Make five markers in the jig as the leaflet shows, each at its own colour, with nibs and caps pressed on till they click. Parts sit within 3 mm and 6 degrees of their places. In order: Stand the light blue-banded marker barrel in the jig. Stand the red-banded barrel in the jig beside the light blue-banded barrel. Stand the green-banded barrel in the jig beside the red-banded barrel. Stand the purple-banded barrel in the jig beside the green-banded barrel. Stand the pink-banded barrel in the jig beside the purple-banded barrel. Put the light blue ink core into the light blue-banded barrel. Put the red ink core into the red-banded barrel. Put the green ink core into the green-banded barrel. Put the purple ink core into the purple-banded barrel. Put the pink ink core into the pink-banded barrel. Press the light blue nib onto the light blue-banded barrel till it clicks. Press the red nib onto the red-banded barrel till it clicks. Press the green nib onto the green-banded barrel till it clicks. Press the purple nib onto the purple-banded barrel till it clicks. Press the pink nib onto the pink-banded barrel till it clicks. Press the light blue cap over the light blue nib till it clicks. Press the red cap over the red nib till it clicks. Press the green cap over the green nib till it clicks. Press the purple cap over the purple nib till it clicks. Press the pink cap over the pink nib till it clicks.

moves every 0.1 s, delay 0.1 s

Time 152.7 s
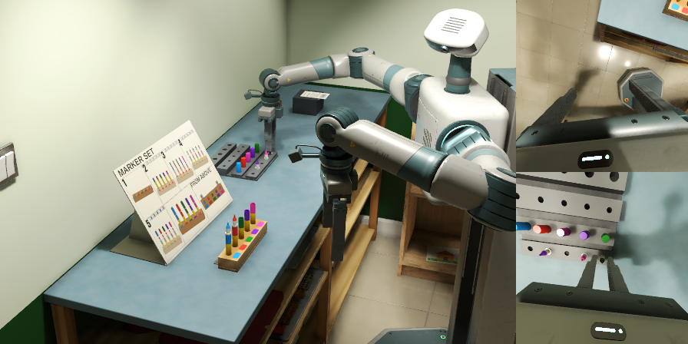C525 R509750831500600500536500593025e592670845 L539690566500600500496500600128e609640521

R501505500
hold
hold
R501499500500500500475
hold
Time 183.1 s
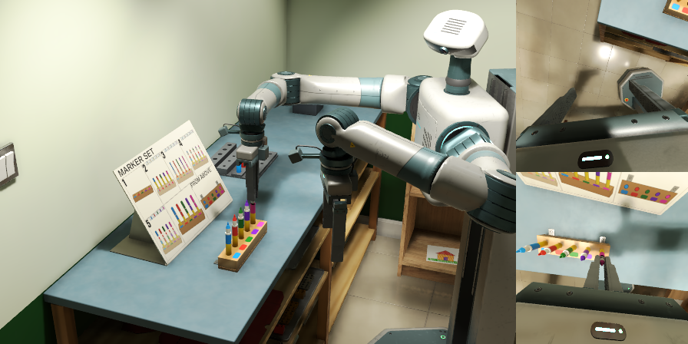C525 R494728690500600500536500593011e521669771 L539690566500600500496500600128e609640521

R501508501
R501509501
R501509501
R501510502
R501511502
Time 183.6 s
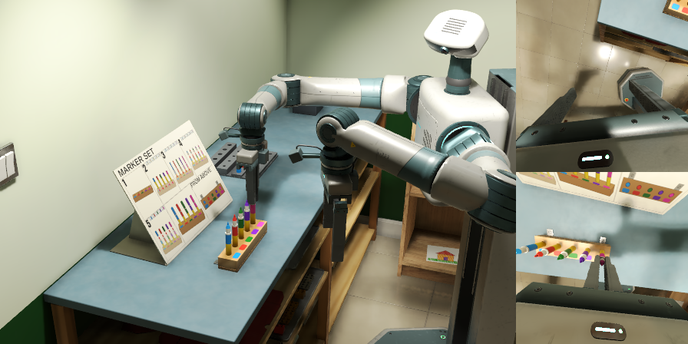C525 R494730690500600500536501593011e522671771 L539690566500600500496500600128e609640521

hold
hold
R501506502
R501501502
R501497501
R501493501
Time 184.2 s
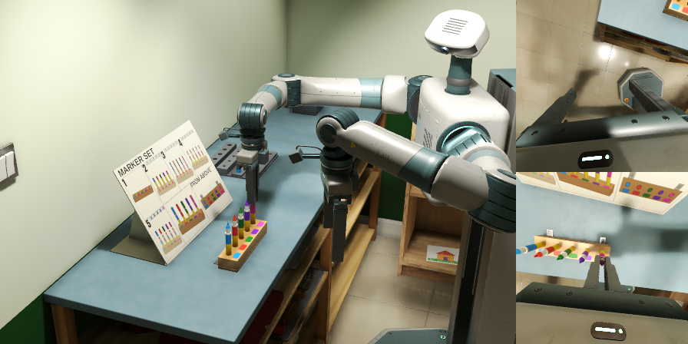C525 R494730690500600500536500593011e522671771 L539690566500600500496500600128e609640522

R501492501
hold
hold
hold
hold
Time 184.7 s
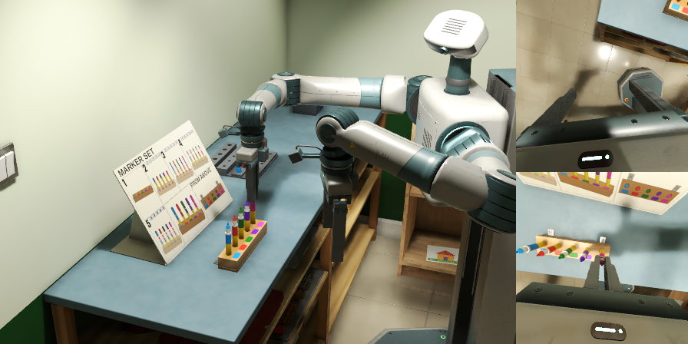C525 R494729690500600500536500593011e522670771 L539690566500600500496500600128e609640521

R501503501
R501506501
hold
R501503501500500500514
hold
hold
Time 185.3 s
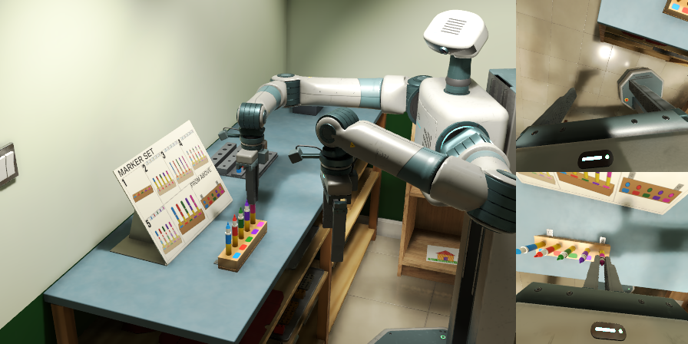C525 R494730690500600500536500593024e522671771 L539690566500600500496500600128e609640521

hold
R501498501
R501491501
R501481502
R502467506
R503457514
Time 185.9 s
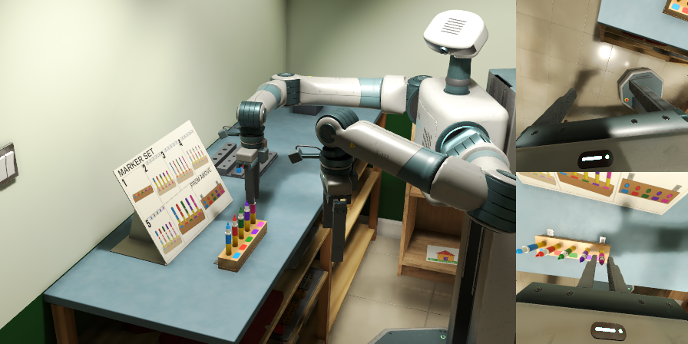C525 R494728690500600500536500593025e522669771 L539690566500600500496500600128e609640521

R506461529
R508474544500500500504
R508492557
R505504565
R501512568
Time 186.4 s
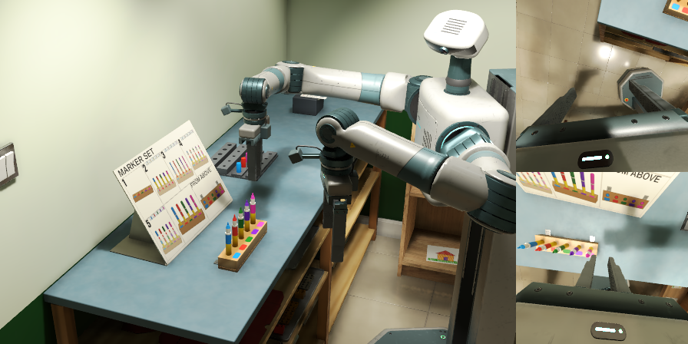C525 R496715706500600500536500593029e527664787 L539690566500600500496500600128e609640521

R497515569
R493516569
R491516569
R489515569
R489516568e529505536
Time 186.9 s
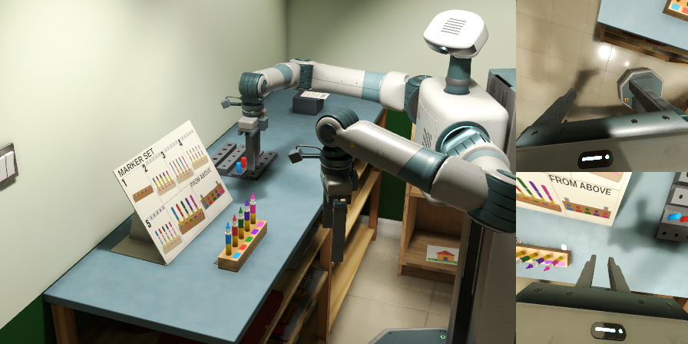C525 R494721733500600499536501593029e537668805 L539690566500600500496500600128e609640521

R488515568
R488516568
R487516568
R486517568
R486518567
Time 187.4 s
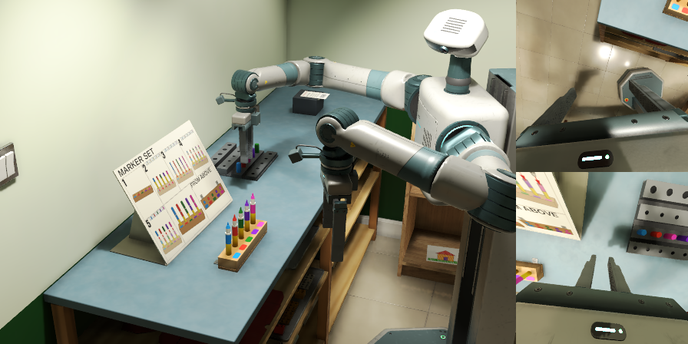C525 R488729762501600499536500593029e550670820 L539690566500600500496500600128e609640521

R487520565
R489523558
R490524548
R494523531
R497518516
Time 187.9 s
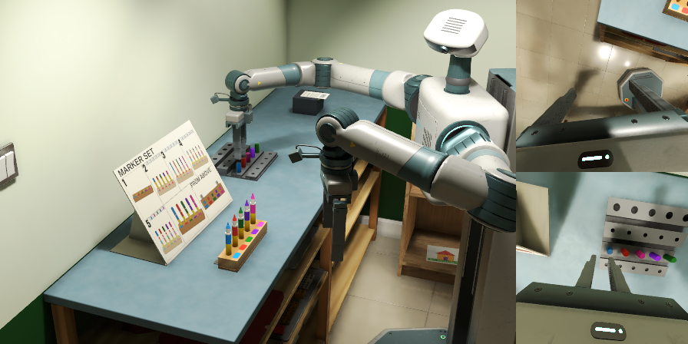C525 R481739790501600499536500593029e558674827 L539690566500600500496500600128e609640521

R499511506
hold
hold
hold
hold
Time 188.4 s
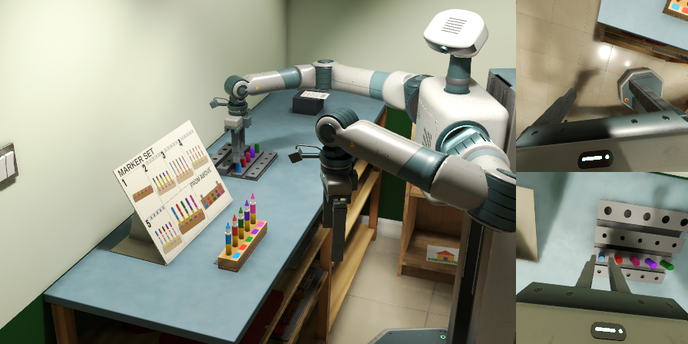C525 R481743793500600500536500593029e559676827 L539690566500600500496500600128e609640521

hold
R501499499
R501498498
hold
hold
R501499500
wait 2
R501506501
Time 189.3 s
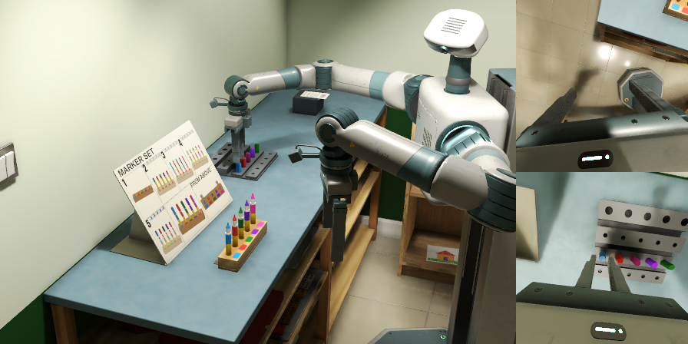C525 R481743792500600500536500593029e559675827 L539690566500600500496500600128e609640521

R501513501
R501519500
R501520500
R501517500
R501512500
